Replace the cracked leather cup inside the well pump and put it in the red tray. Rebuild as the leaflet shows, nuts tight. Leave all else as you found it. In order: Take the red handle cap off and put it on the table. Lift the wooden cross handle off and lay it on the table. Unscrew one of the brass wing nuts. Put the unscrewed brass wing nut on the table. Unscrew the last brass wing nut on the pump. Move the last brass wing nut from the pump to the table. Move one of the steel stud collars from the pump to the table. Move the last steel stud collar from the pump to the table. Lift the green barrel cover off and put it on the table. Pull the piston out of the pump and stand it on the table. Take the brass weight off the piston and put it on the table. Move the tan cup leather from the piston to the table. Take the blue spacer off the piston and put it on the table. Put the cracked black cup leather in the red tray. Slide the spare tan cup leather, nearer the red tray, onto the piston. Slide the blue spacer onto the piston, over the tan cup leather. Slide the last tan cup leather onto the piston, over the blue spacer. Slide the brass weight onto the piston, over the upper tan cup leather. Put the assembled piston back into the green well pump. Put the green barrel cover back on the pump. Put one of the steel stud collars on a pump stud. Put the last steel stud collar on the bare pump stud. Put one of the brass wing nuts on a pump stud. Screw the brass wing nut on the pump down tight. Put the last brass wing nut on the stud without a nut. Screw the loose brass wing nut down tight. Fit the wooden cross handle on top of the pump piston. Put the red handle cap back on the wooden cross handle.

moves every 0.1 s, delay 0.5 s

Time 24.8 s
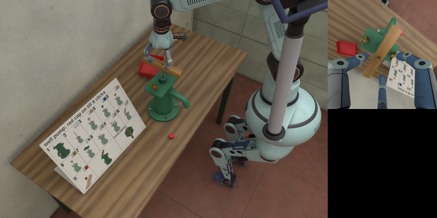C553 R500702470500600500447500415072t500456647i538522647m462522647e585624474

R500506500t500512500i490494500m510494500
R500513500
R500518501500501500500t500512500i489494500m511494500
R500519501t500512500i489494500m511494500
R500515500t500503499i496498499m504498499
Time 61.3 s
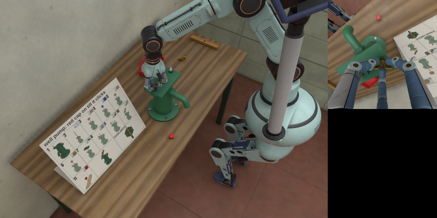C553 R492728457500600500400500508017t500485647i514508647m484509647e570632469

Ri489493493
hold
hold
R500500500500493500500t500511495i489493493m512493494
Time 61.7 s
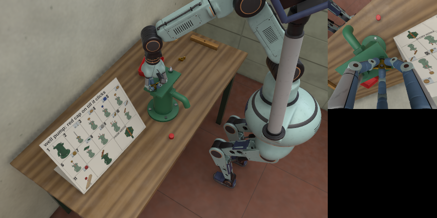C553 R492728457500600500400500508014t500486647i512507646m485509646e570632469

R500499500500487500500
R500498501500485500500i489492493m513493493
R499495500500486500500t500512495i488492493
R499487500500492500500t500512494
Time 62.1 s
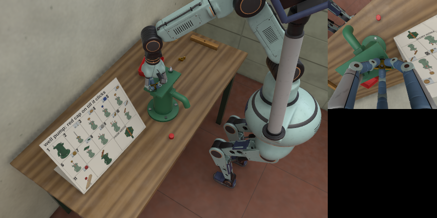C553 R492728457500600500400500507014t500486647i511507646m485509646e570632469

R500480497
R501479486500501500500t500514493i486491491m514492492
R501485473500503500500
R502499462500504500500i485490491m515491491
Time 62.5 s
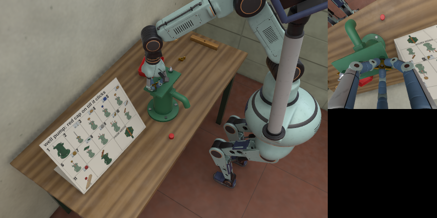C553 R492727457500600500401500486013t500486647i511507646m486509646e571632469

R503515456500504500500
R502529458500504500500
R502538463500504500500
R502543470499504500500
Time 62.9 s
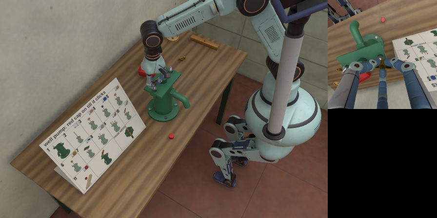C553 R492720451500600500401500488013t500486646i511507646m486509646e573631467

R502546474499504501500
R502548478499504501500
R502550482500504500500
R501551485500504500500
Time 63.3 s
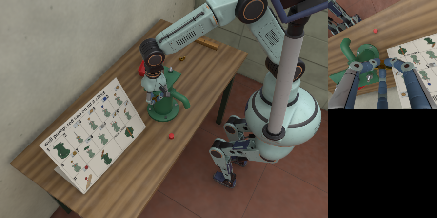C553 R493731433500600501400500494013t500486647i511507646m486509646e568635460

R501551487499504500500
R502551490499504501500
R502550492500504501500
R501543494500503500500
